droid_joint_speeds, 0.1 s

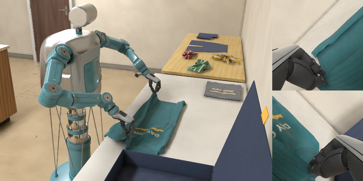R joints 51 68 -74 119 20 -53 71, 467 -298 85, 11 0 -99, 99 1 11, 0, tips 16 36 126, 22 50 126, 8 50 127. L joints 42 67 -64 118 21 -54 67, 469 308 84, 11 0 -99, -99 -1 -11, 0, tips 15 -35 125, 21 -48 125, 2 -48 125. Torso joints 345. Base. Camera 886 -1567 890, -26 88 -39, 96 29 1

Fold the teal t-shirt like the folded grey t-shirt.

[0.16, -0.02, 0.11, -0.01, 0.14, -0.05, -0.14, 1.00, 0.000, 0.000, 0.000, 0.000, 0.000, 0.000, 0.000, 0.000, 0.000, 0.13, -0.02, 0.11, -0.01, 0.02, -0.03, -0.08, 1.00, 0.000, 0.000, 0.000, 0.000, 0.000, 0.000, 0.000, 0.000, 0.000, 0.000, 0.000, 0.000, 0.00]
